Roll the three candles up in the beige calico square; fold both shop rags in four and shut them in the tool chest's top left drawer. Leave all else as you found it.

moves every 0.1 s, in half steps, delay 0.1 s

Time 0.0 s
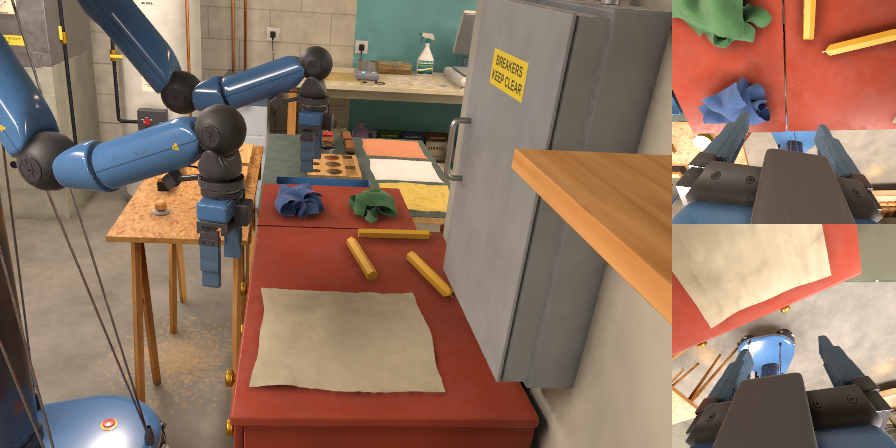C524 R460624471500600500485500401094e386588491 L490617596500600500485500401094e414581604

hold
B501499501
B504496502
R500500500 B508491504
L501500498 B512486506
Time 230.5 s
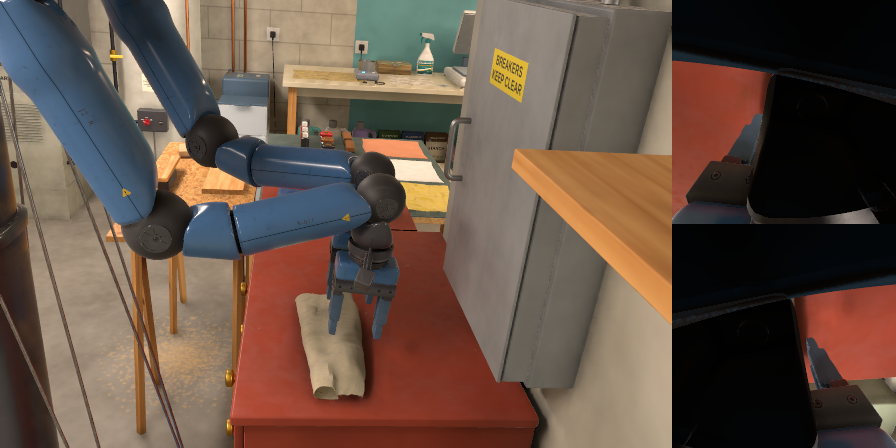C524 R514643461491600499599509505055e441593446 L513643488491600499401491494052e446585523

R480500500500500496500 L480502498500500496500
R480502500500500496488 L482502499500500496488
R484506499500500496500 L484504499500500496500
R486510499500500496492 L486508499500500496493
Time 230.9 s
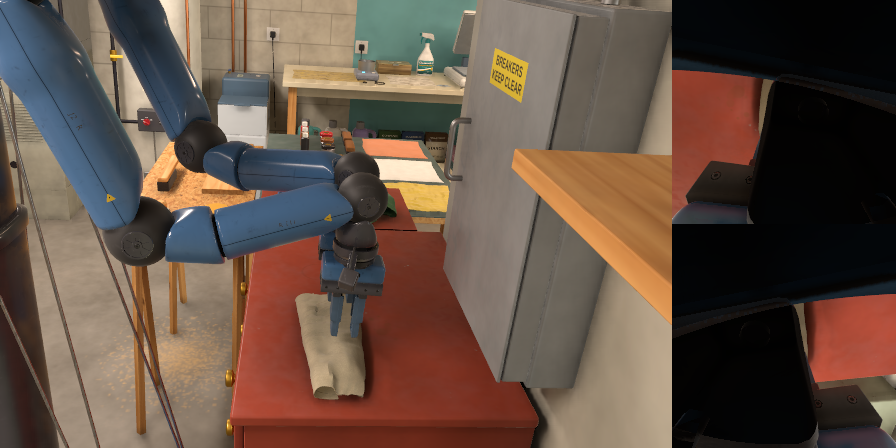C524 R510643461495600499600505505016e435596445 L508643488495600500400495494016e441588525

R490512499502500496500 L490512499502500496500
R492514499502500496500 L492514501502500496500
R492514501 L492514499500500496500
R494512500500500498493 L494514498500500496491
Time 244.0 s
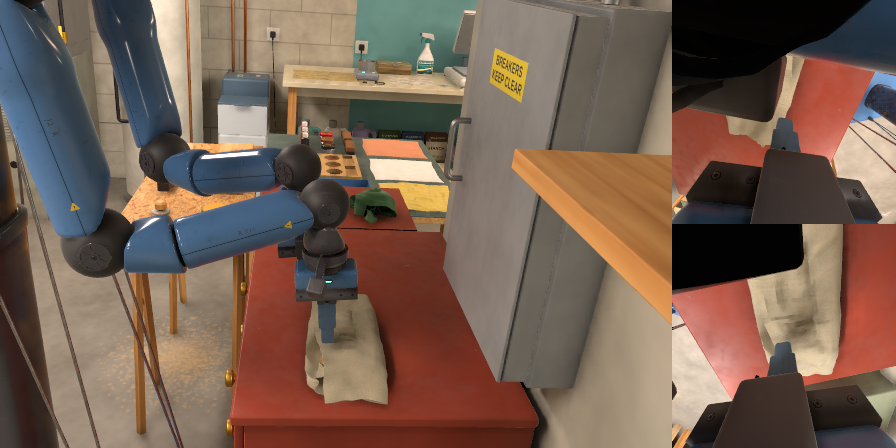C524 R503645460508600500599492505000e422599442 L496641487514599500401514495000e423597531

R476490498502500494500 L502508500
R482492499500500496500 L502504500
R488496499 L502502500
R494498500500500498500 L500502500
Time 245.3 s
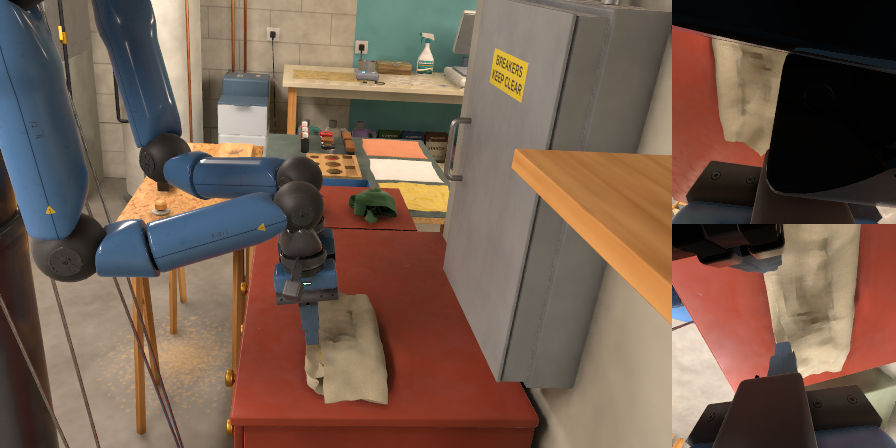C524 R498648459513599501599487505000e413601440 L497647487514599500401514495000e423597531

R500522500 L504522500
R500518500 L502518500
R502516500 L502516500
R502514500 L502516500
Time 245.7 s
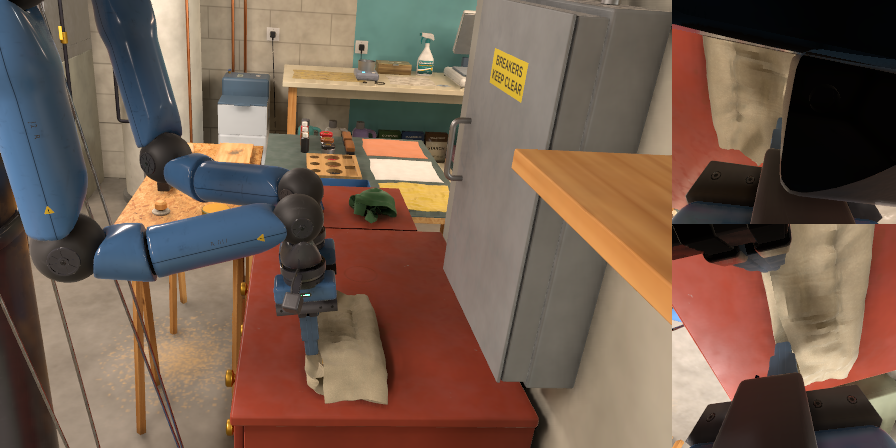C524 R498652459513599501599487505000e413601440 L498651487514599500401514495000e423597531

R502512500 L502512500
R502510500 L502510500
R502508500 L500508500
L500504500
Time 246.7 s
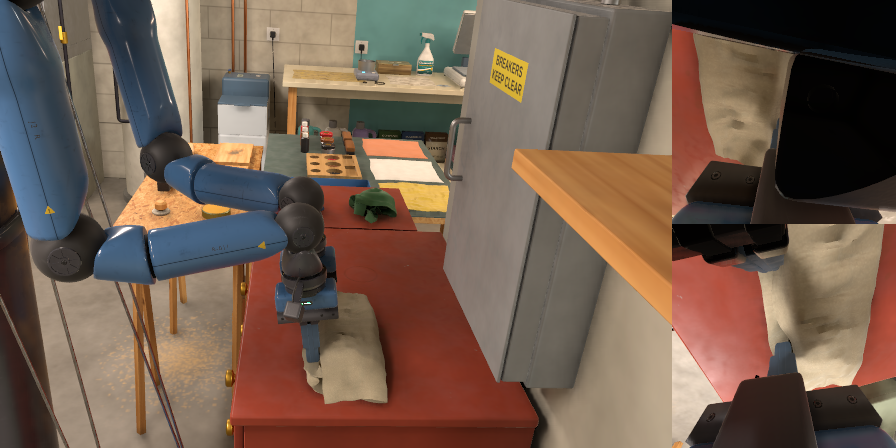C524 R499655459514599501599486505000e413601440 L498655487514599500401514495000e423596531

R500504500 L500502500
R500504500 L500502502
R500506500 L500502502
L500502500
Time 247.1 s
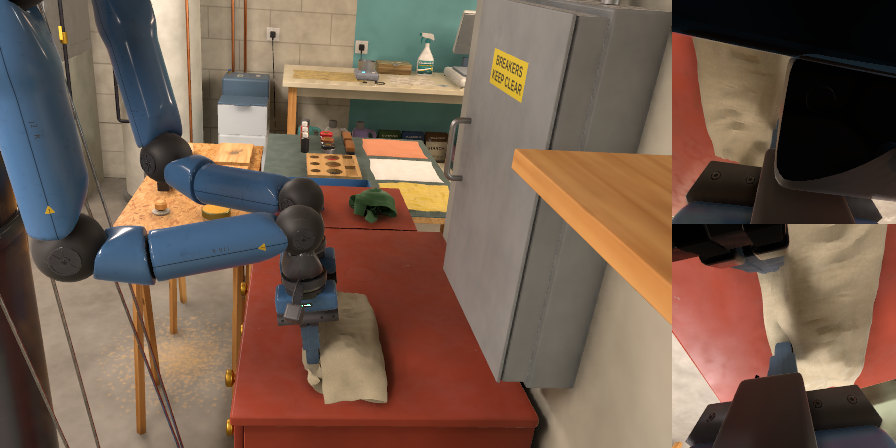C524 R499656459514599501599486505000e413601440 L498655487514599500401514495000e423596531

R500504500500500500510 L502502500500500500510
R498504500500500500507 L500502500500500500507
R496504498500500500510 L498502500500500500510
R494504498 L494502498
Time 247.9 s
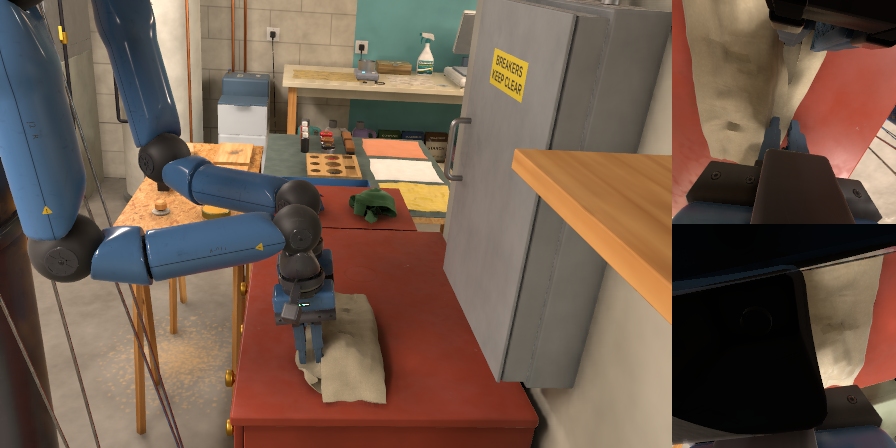C524 R498656459514599501599486505015e412601440 L497656487514599500401514495015e422597531

R490504499500500502506 L494504498500500500505
R490504499 L492506499
R490506499498500500506 L490506499500500502506
R490506499 L488506499
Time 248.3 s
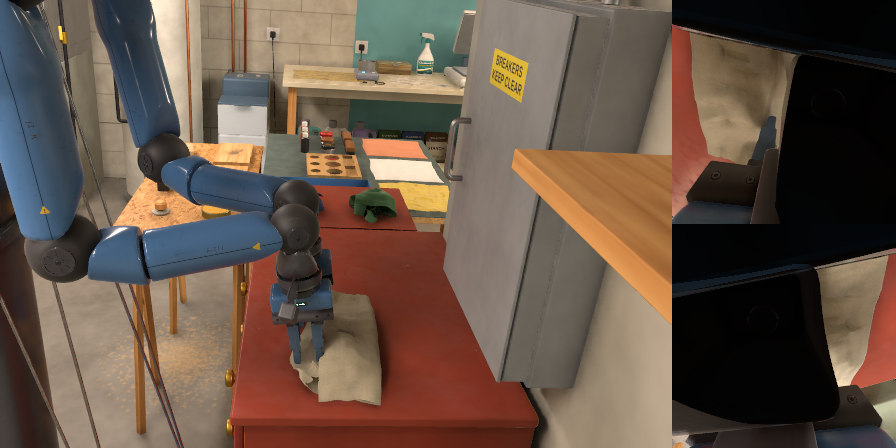C524 R497656459514599501599486505024e411601440 L497656487515599500401515495023e422597531

R490506497500500502505 L486506499500498502507
R490506497 L486506499
R490506497500500500506 L486506499500500502507
R490504499 L486506499
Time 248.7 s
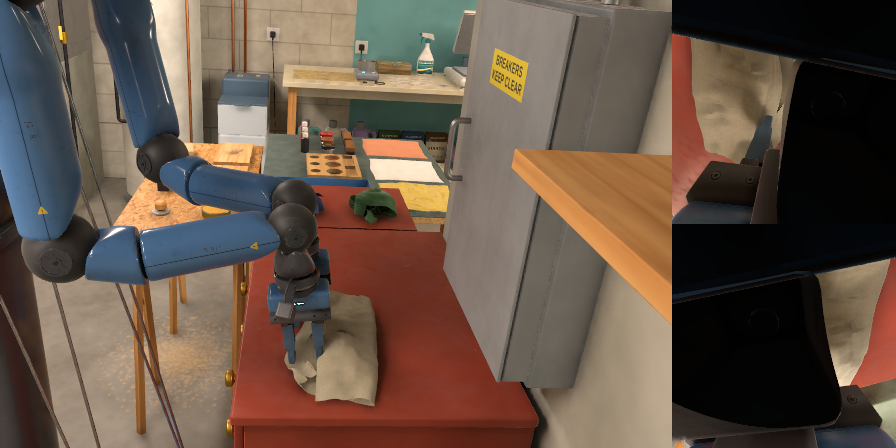C524 R496655459513599501599487505033e410601440 L496656487515599501401515494034e421597532

R490506499500500500506 L486508499500500502506
R490506499 L486506499
R488506497500500502506 L486508499500500502507
R488506497 L486506501
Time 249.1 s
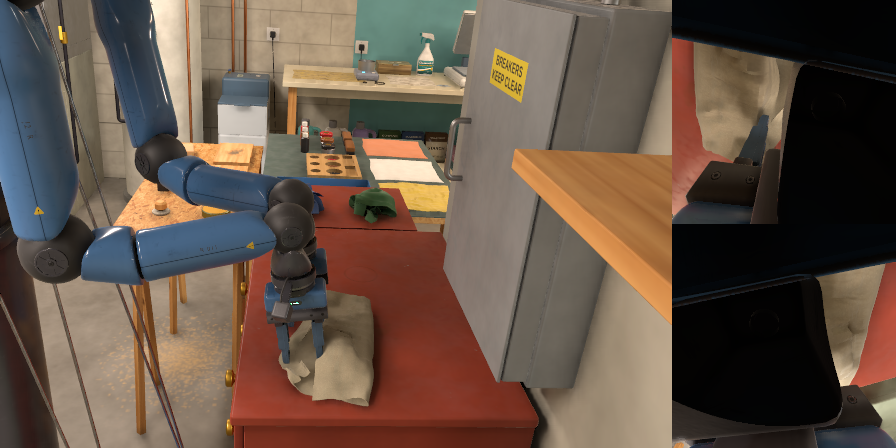C524 R495655459514599501599486505043e409601439 L494656487515599501401515495043e420597532

R490504497500500500506 L486506501500500502508
R490504499 L486506499
R490506499498500500506 L486508499500500502506
R490506499 L486506499
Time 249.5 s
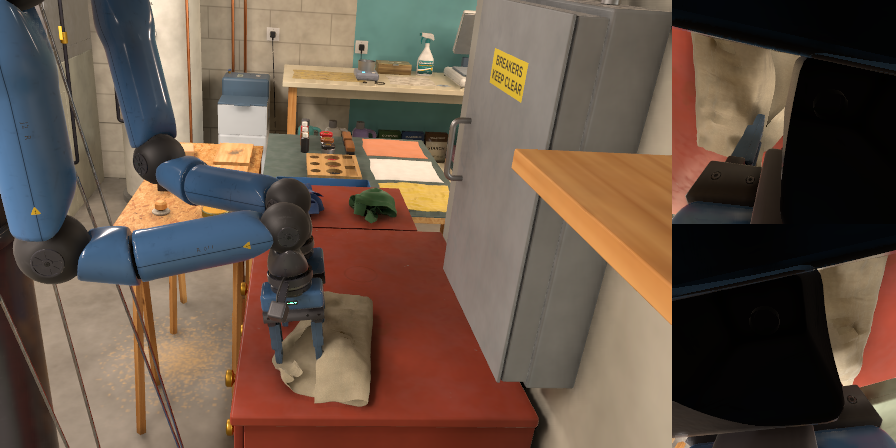C524 R493655459513599501599487505054e408601439 L493655487515599501401515495054e419598532

R492504499 L486508501
R494504498
hold
R496506498
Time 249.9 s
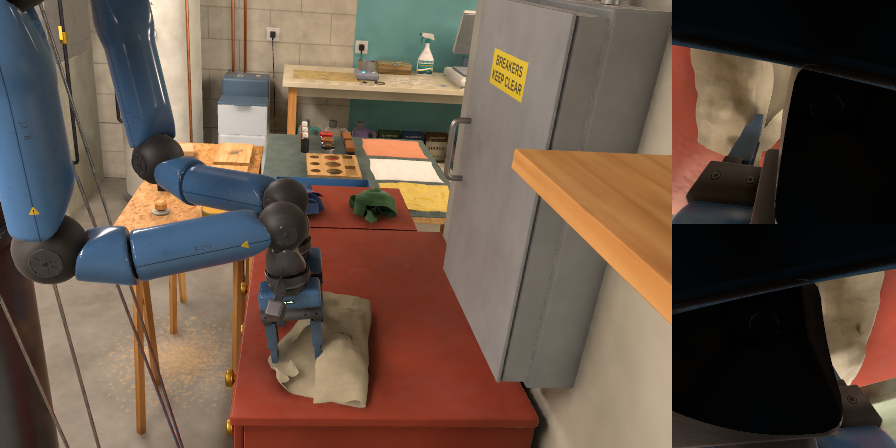C524 R492655459513599500599487505059e407601439 L492655487515599501401515495058e418598533

L490506501
hold
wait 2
L498500500500500500500
L496500498500500500497
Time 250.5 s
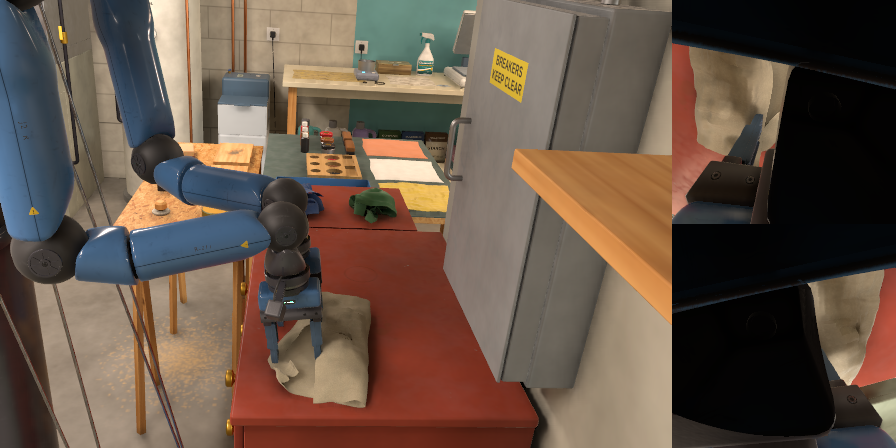C524 R492655459513599500599487505059e407601439 L492655487515599501401515495059e418598533

L496496496500500500497
L500490496500500498492
L504484496
L506484496500500498487
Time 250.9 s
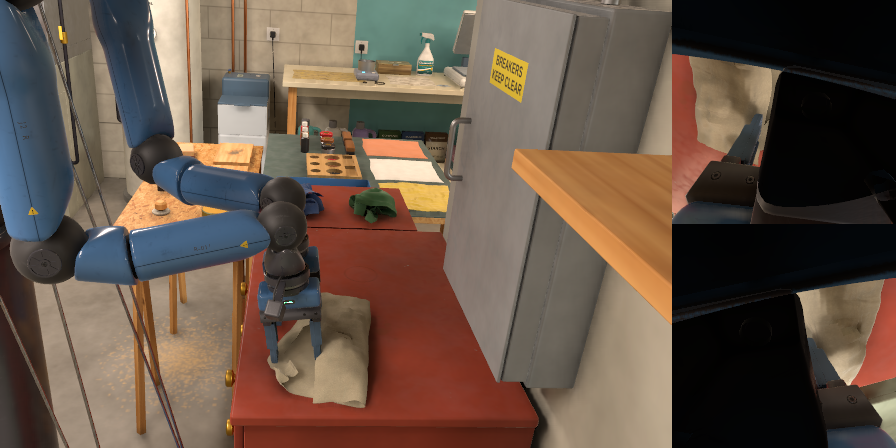C524 R492655459513599500599487505059e407601439 L491654486515599501401515495056e418598533

L508488495
L508492497502500498478
L510496499
L512500501500500500490
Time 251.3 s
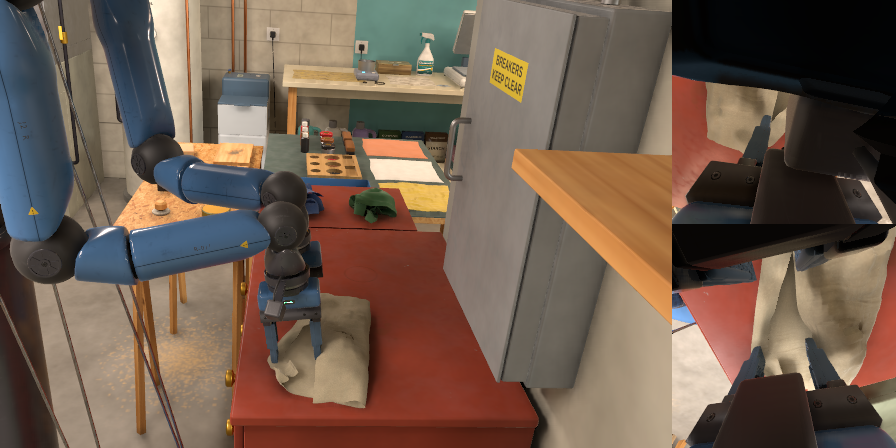C524 R492655459513599500599487505059e407601439 L493651486517599501402517495035e419598532

L512500501
L510500499500500500492
L510500499
L510500501500500500496
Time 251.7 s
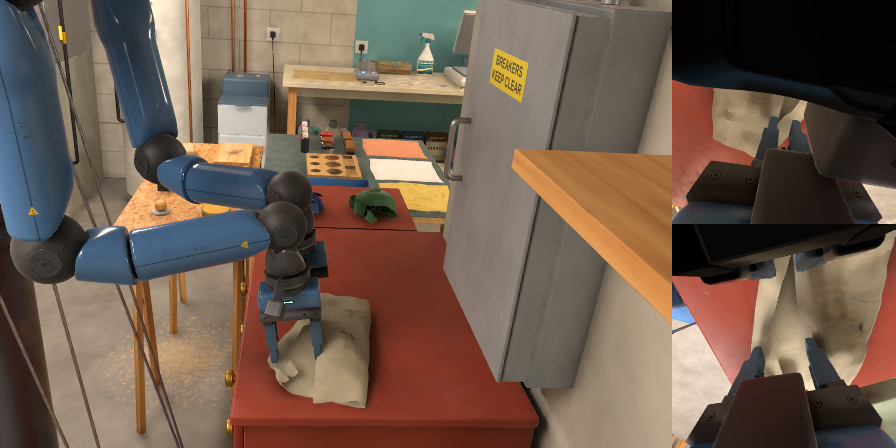C524 R492655459513599500599487505059e407601439 L495652486517599501402517495016e421597531

L508504501
L506508500
L504510500
L502510500
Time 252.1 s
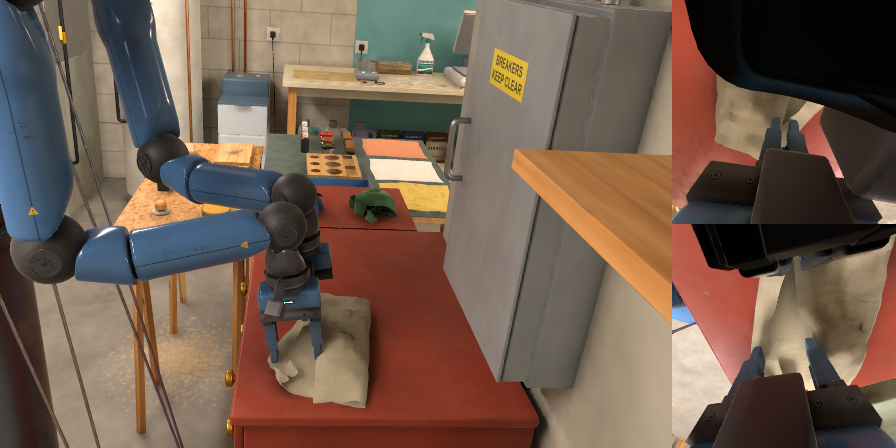C524 R492655459513599500599487505059e407601439 L497653486517599501402517495012e422597531

L500510500
L500508500
L500506500
hold
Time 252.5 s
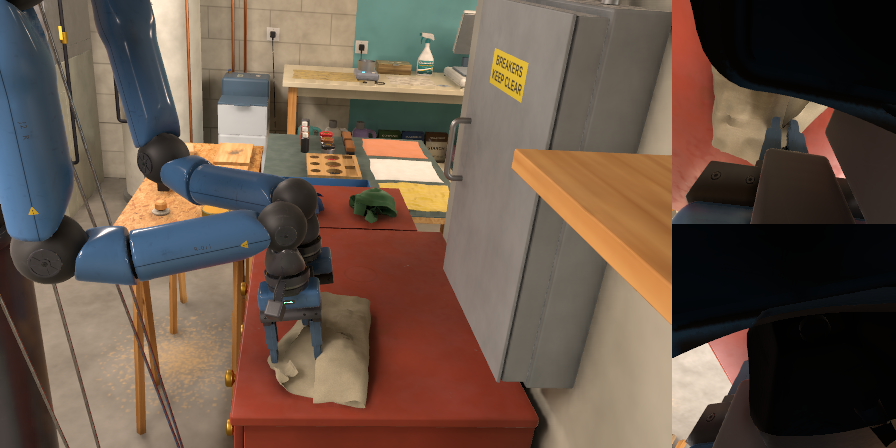C524 R492655459513599500599487505059e407601439 L497655486517599501402517495012e422597531

hold
L500500500
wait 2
L500502500
L502504500
L502504500
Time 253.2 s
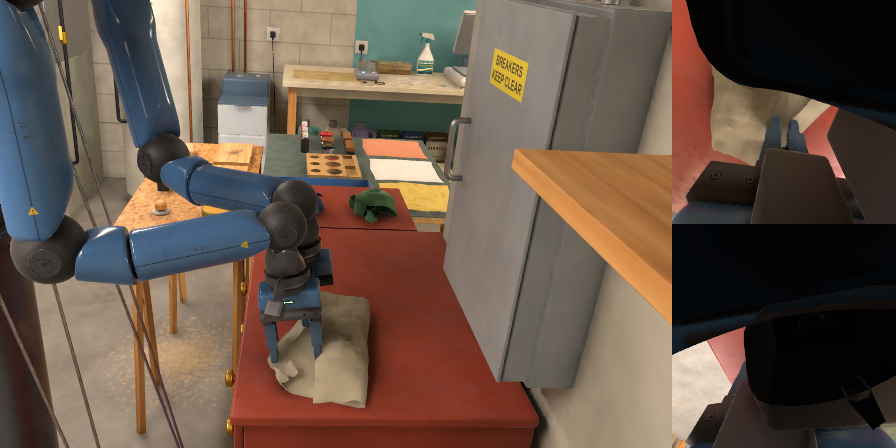C524 R492655459513599500599487505059e407601439 L497655486517599501402517495012e422597531

hold
L500502500
L500504500
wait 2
L500504498500500500505
L498504498
L494504498500500500511
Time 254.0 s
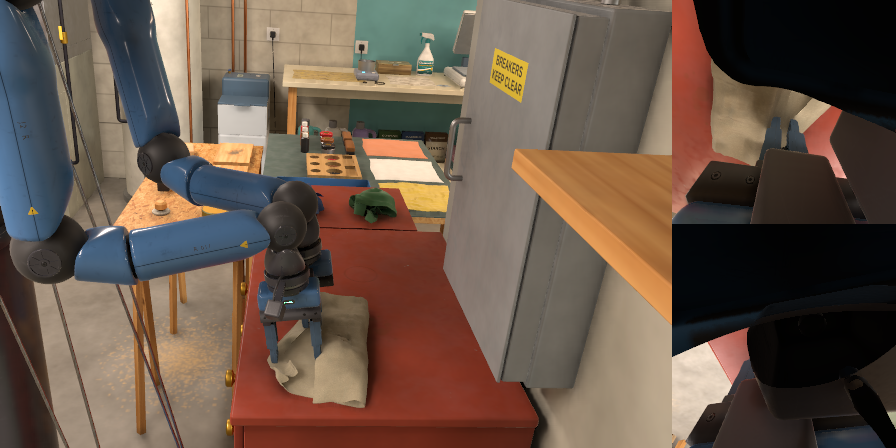C524 R492655459513599500599487505059e407601439 L497656486517599501402517495012e422597531

L492504501
L492504501500500500513
L492506501
L492506501500500500506
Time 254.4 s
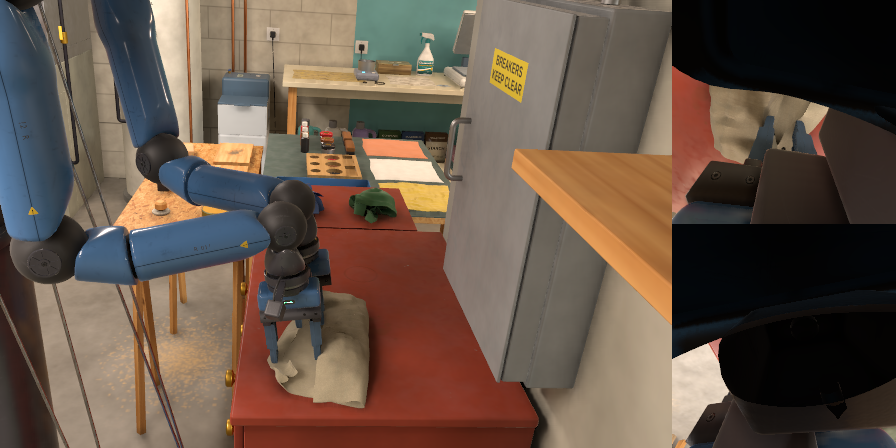C524 R492655459513599500599487505059e407601439 L496655486517599500402517495028e421597531

L490506501
L490506501502500502506
L490506501
L492506501500500500507
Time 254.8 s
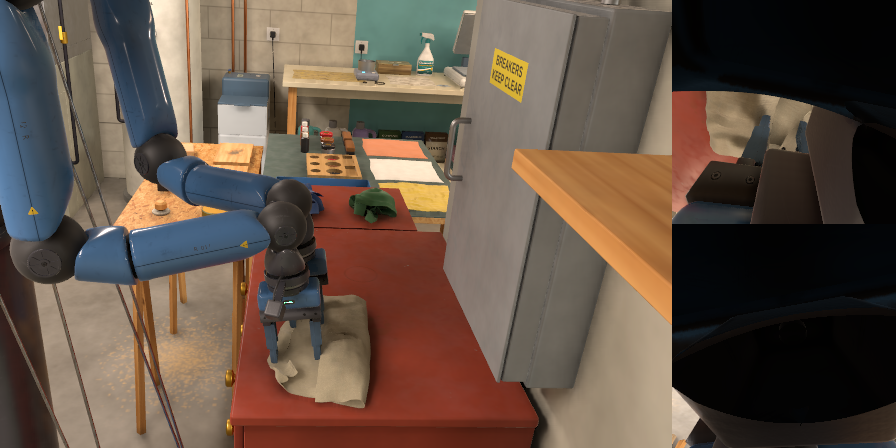C524 R492655459513599500599487505059e407601439 L495655486517599501402517495039e420597531

L490506501
L490506501500500500507
L490506501
L490506501502500502506
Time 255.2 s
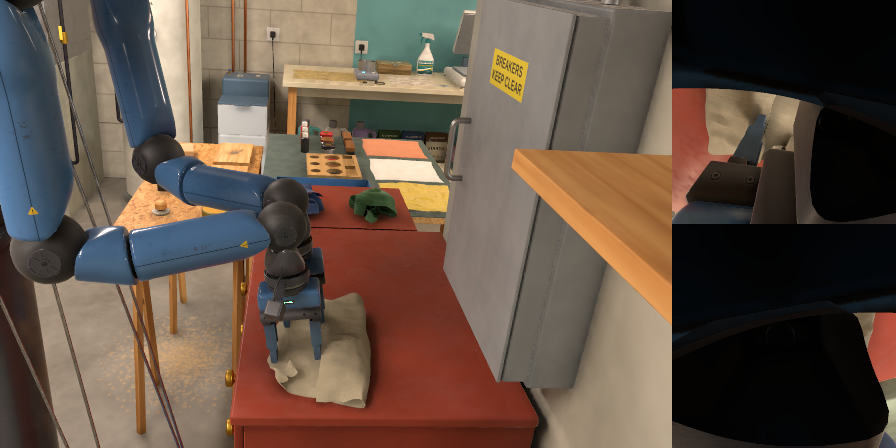C524 R492655459513599500599487505059e407601439 L493655485517598500402517494051e419598532

L490506501
L492506501500500500507
L490506501
L490508501500502500506
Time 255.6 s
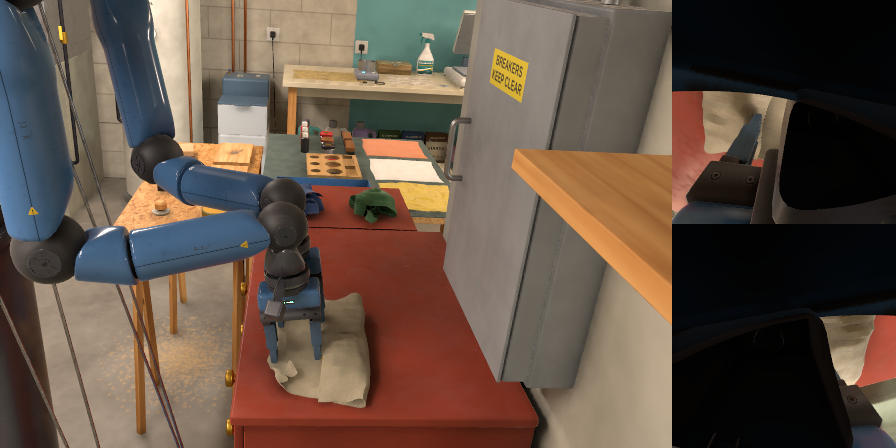C524 R492655459513599500599487505059e407601439 L492655485517599500402517494062e418598532

L490508501
L490506501502500500507
L490506501
L490508501500500502507
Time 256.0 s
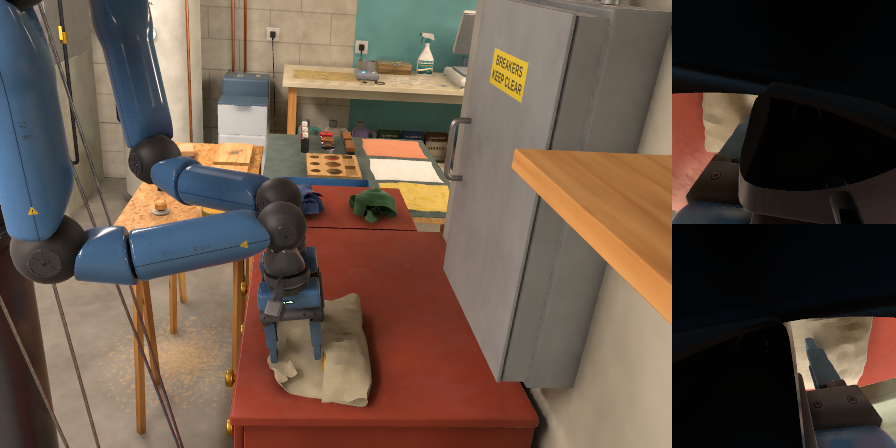C524 R492655459513599500599487505059e407601439 L491654485517598501402517495072e417598533

L490506501500500502500
L492506501502500500507
L492506501
L492506503
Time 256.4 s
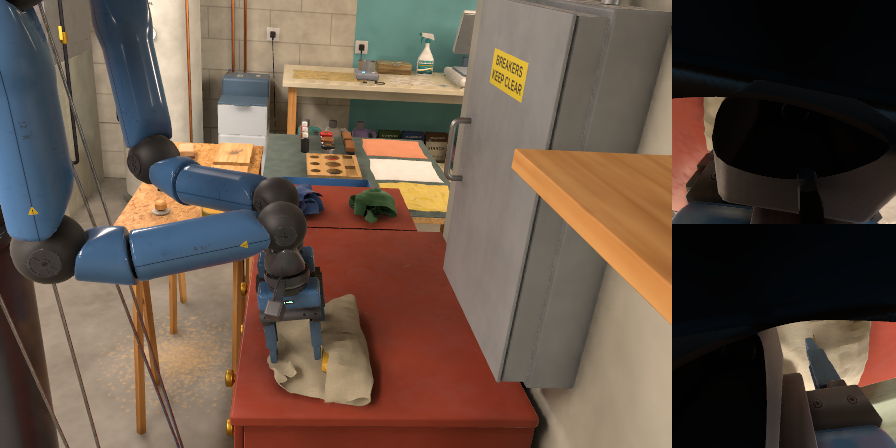C524 R492655459513599500599487505059e407601439 L489654485517599501402517494084e416598533

hold
hold
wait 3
R498502498 L496504500
R498496498 L496500502500500500497
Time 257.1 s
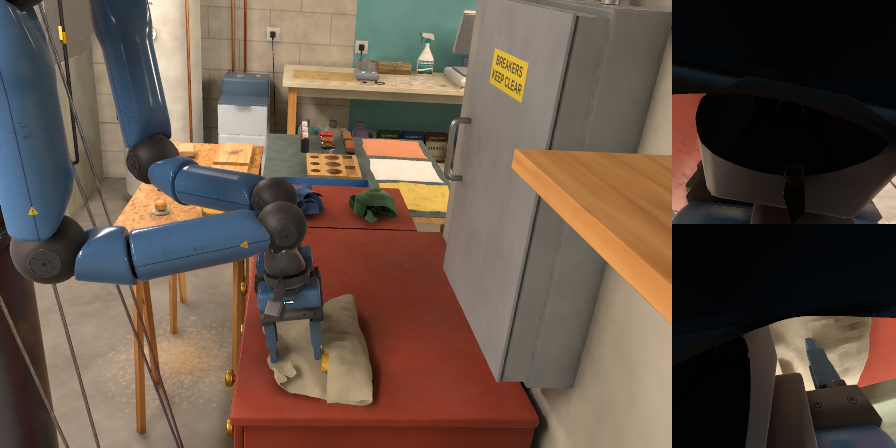C524 R492655459513599500599487505059e407601439 L489654485517599501402517494084e416599533

R498488498 L496490502
R498478498 L496482500
R496472496 L496476500
R498470494500500498503 L496472504500500502497
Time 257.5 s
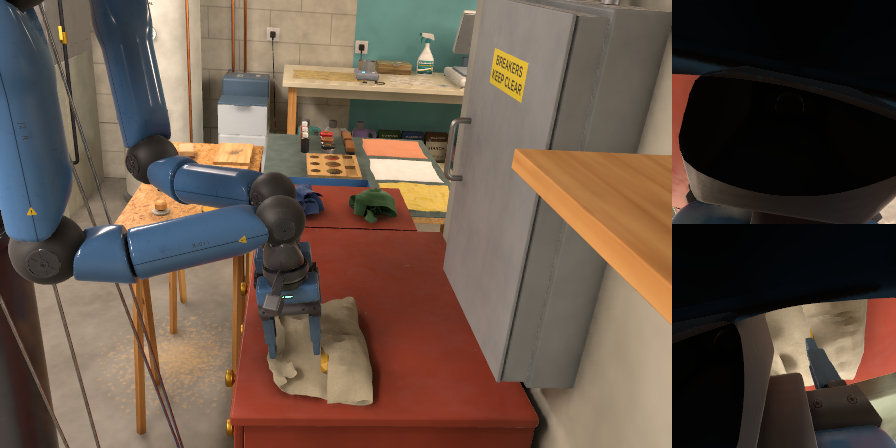C524 R491651459513599500599487505060e406601439 L488651485517599501402517494081e415599534

R497470486500500500503 L497470512
R496470476502498500505 L498470520
R497468466 L496470528
R497468458 L495468533502500502495
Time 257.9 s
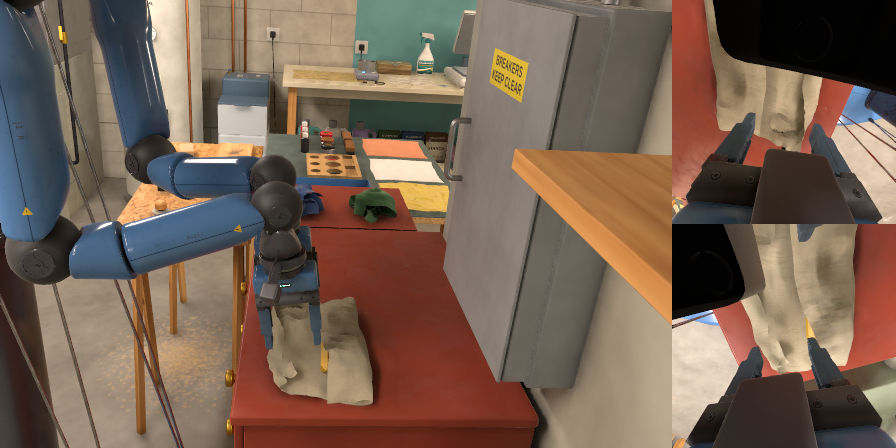C524 R490645455514599501599486506065e406601439 L488645489516599500401516494078e415599535

R496470456 L493470537
R496470456500500500504 L495470537500500502500
R497472460 L495474535
R497476466498500498500 L496478528500500502497
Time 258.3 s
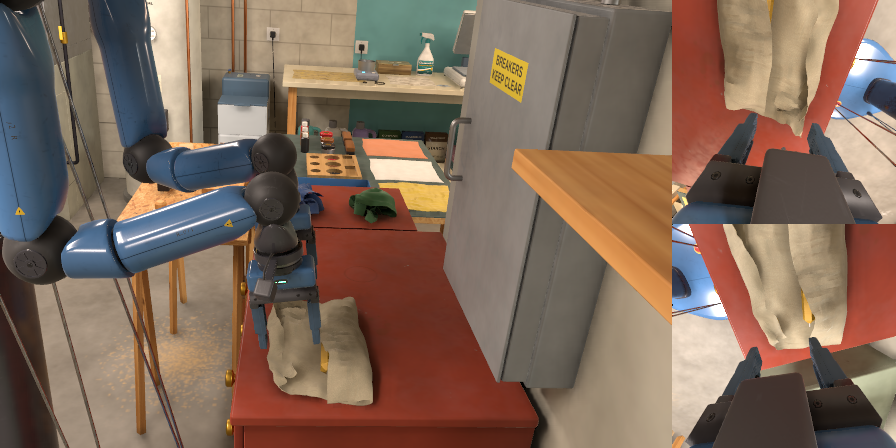C524 R490637444514599502599486506069e405601438 L486637498515599501401515495073e412600538

R498484476 L498484520
R499490484500500500500 L499490512500500502500
L498496506
hold
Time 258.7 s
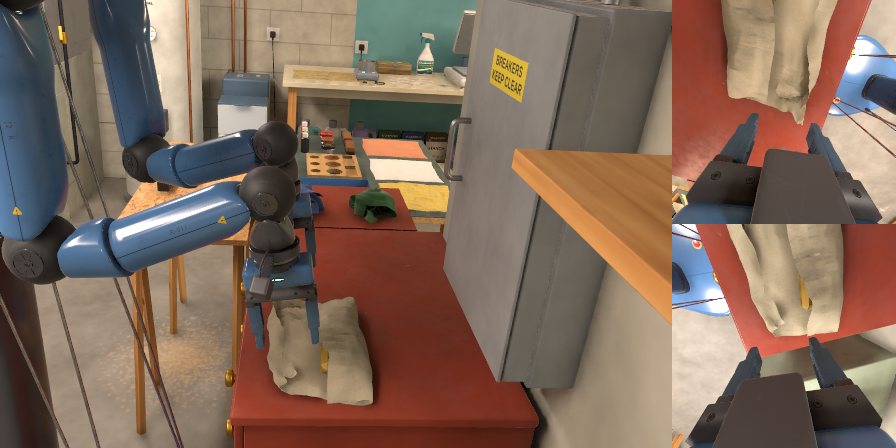C524 R489635440515599502599485506069e405601438 L486635501514599501401514495070e412600539

hold
R506502504500500500497
R513504507500500502485
R523506514498500504500
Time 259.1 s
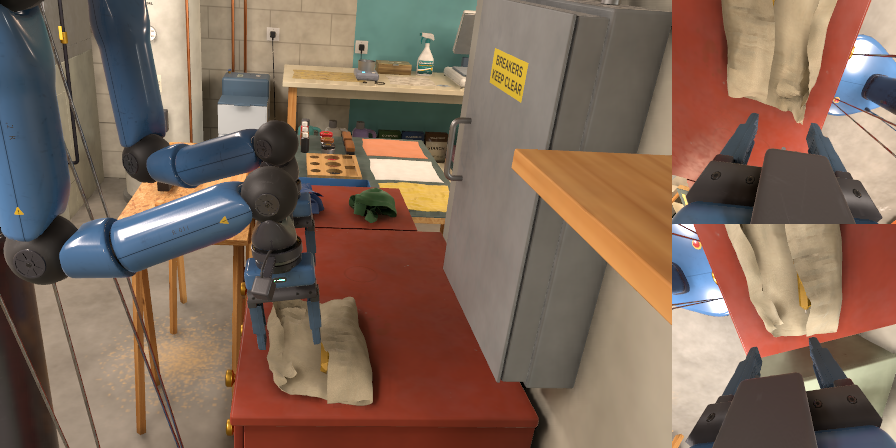C524 R491635441514599502599486506068e406601439 L486635501514599501401514495070e412600539

R532510520498500506470
R542512525498500506500
R546514528499500508483
R548514528501500508500
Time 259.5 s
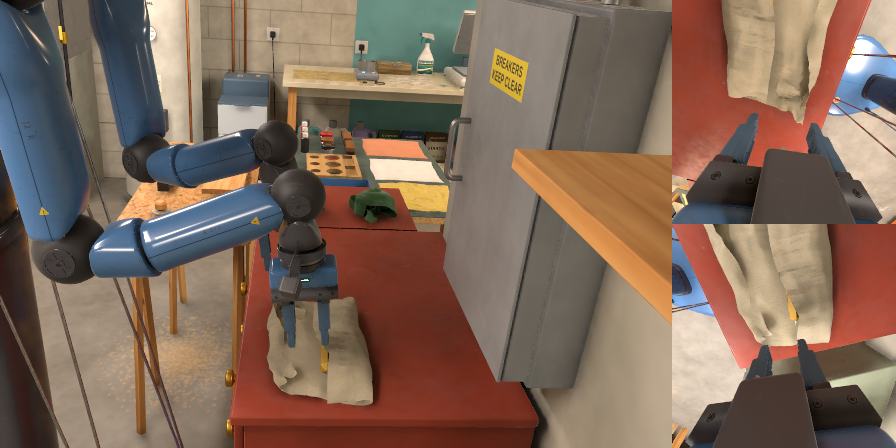C524 R499638446508600500599492506025e417600440 L486635501514599501401514495070e412600539

R546514528500502506489
R540516525498502506500
R534516519498500506496
R527518514
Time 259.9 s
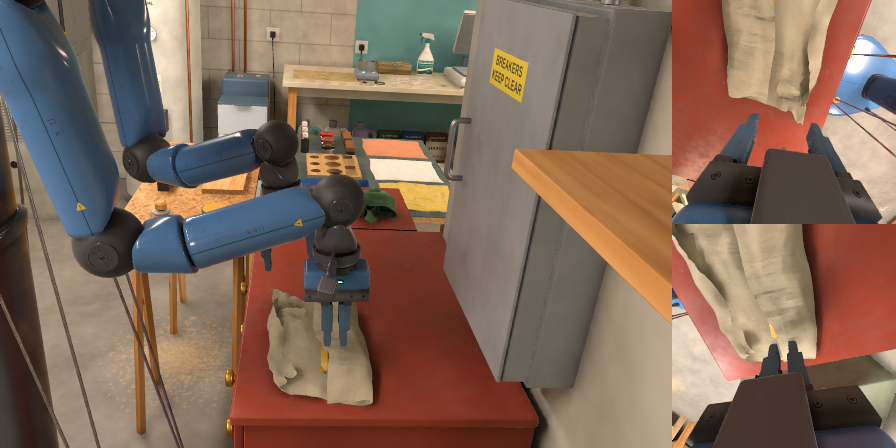C524 R508641451504600499600496505009e427598441 L486635501514599501401514495070e412600539

R523522512500500502500
R521522510500500502500
R519522511500500502491
R517518509
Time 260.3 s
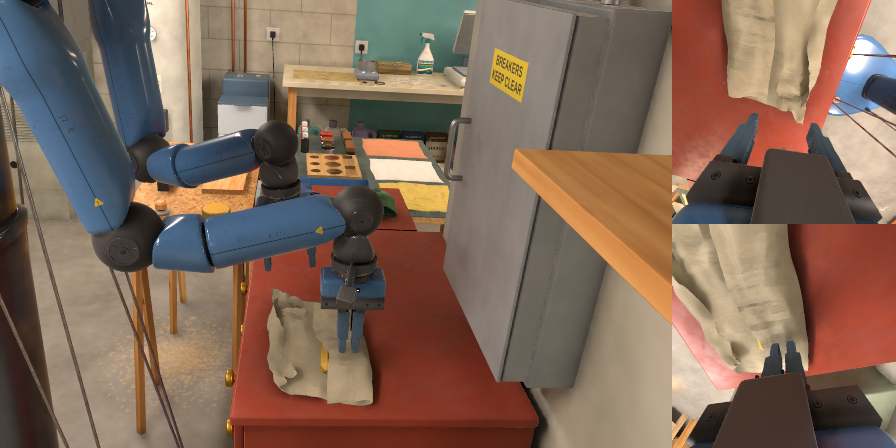C524 R513646454501600499600499505003e433597443 L486635501514599501401514495070e412600539

R515516507500500502500
R512512505
R506506504
hold
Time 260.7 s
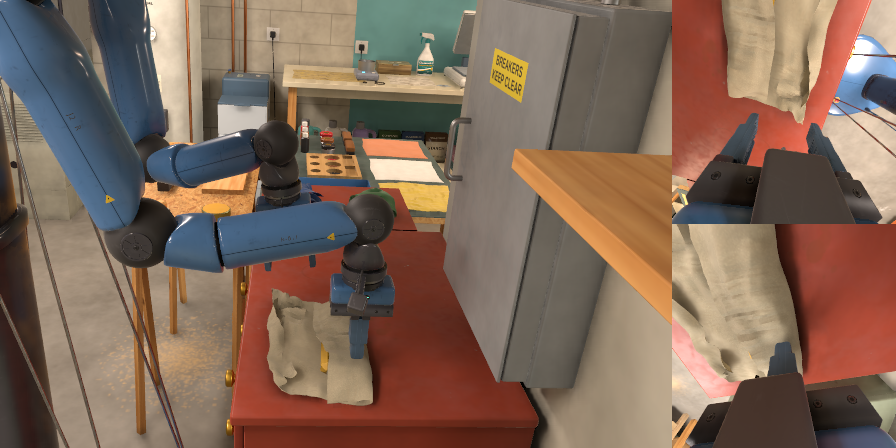C524 R516650455500600499600500505000e437595443 L486635501514599501401514495070e412600539

R500500500
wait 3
R500500500
R500502500
R500504500
hold
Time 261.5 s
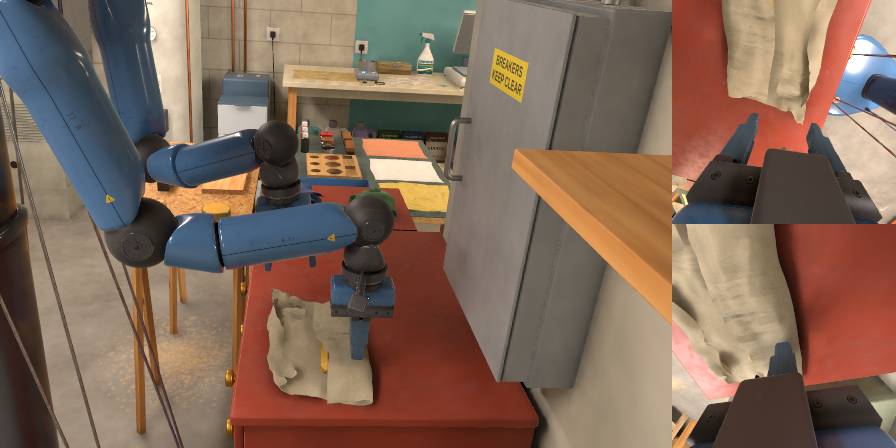C524 R516650455500600499600500505000e437595443 L486635501514599501401514495070e412600539

R500502500
R500502500
R500504500
R498504500
